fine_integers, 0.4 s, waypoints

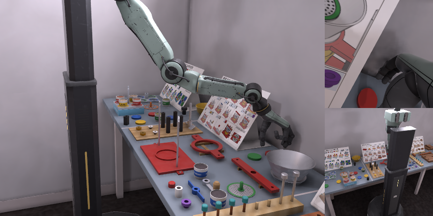R 670 -331 61, 0 0 -100, 95 -31 0, 76, tips 19 8 149, 31 104 150, 8 104 150, -13 48 80. Base. Camera -229 -1366 600, 33 90 -29, 94 -33 2
67040,-33116,6087,-25437,-18411,8,7619,1934,836,14874,3091,10365,15021,816,10364,15016,-1341,4797,7975,0,0,0

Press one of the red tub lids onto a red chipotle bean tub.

66983,-33090,3698,-25441,-18408,4,6738,1934,1336,14874,3091,10015,15022,816,9964,15016,-1344,4856,7943,0,-1,5
